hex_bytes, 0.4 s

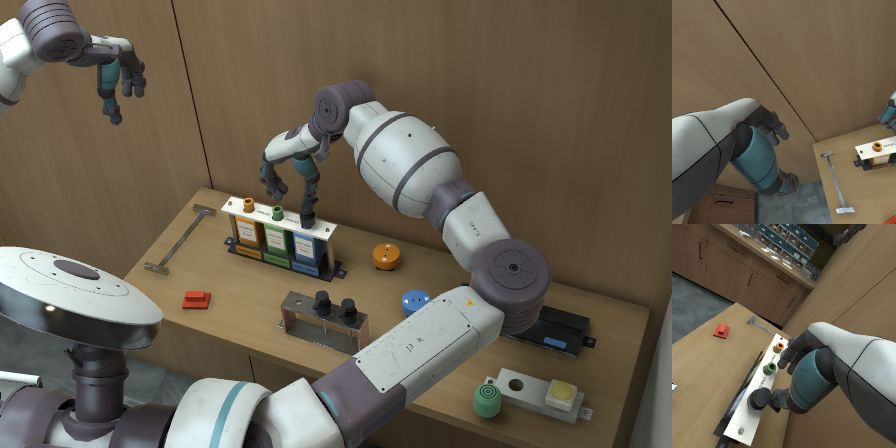R -162 1133 1300, 0 100 -1, -90 0 43, 37, tips 22 30 153, 34 88 154, 9 88 154. L -457 926 1345, 0 100 0, -20 0 -98, 64, tips 21 -16 153, 34 -100 155, 9 -100 155. Camera 1301, -5 68 73, 100 7 0

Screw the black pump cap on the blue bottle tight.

8027C6750800800800ACD7F07F07FF8008008008008008007FF80180080080080075B800800800800800800800800800
